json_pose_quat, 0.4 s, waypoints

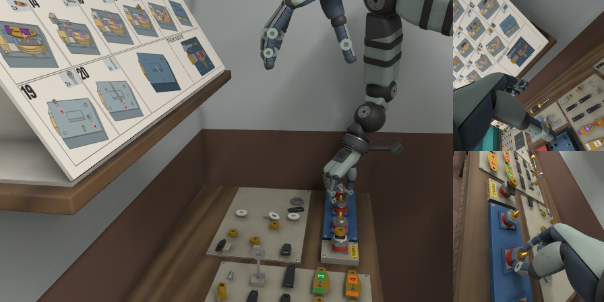R 383 -352 847, 1 2 -100, 82 58 1, 15, tips 13 20 104, 13 57 105, 5 38 53, -9 36 47. L 487 21 1233, 0 0 -100, -100 0 0, 81, tips 13 10 103, 18 -89 104, 3 -89 105, -11 -90 102. Base. Camera 536 585 1320, 10 -93 -34, -99 -9 -6
{"right": {"position": [0.383, -0.352, 0.847], "rotation": [0.002, -0.459, -0.889, -0.009], "gripper": 0.015, "thumb": [0.013, 0.020, 0.104], "index": [0.013, 0.057, 0.105], "middle": [0.005, 0.038, 0.053], "ring": [-0.009, 0.036, 0.047]}, "left": {"position": [0.487, 0.021, 1.233], "rotation": [0.000, -0.707, 0.707, 0.001], "gripper": 0.081, "thumb": [0.013, 0.010, 0.103], "index": [0.018, -0.089, 0.104], "middle": [0.003, -0.089, 0.105], "ring": [-0.011, -0.090, 0.102]}, "base": [0.000, 0.000, 0.000]}

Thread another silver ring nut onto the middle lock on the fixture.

{"right": {"position": [0.381, -0.352, 0.845], "rotation": [0.000, -0.708, -0.706, -0.010], "gripper": 0.000, "thumb": [0.014, 0.036, 0.100], "index": [0.015, 0.041, 0.100], "middle": [0.005, 0.037, 0.053], "ring": [-0.009, 0.035, 0.047]}, "left": {"rotation": [0.000, -0.707, 0.707, 0.002]}}
